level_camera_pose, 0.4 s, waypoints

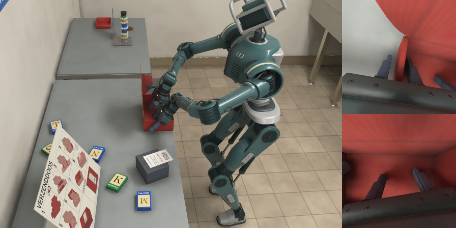R -50 1167 1528, -41 90 -15, -35 0 94, 65. L -49 1155 1382, -62 78 -6, -9 0 100, 34. Base. Camera 1985, 3 61 79, 100 -4 0
R487792632459590485465500594065 L488789596438578494491500600034 B500500500

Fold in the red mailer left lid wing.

R487794632459590486466499594065 L489782595436576495492500600034
